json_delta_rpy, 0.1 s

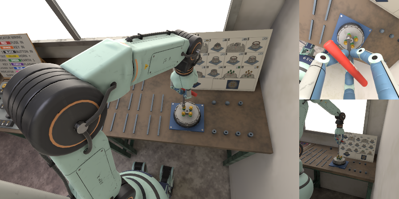R 363 -197 225, 1 0 -100, -9 -100 0, 5, tips 0 -9 146, 9 6 146, -9 6 146. Base. Camera 21 -212 810, 45 23 -87, 15 -97 -18

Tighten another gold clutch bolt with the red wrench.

{"arm": {"position": {"x": 0.0, "y": 0.6, "z": -0.2}, "rotation": {"roll": 0.0, "pitch": 0.0, "yaw": 12.0}, "grip": 0.00}}
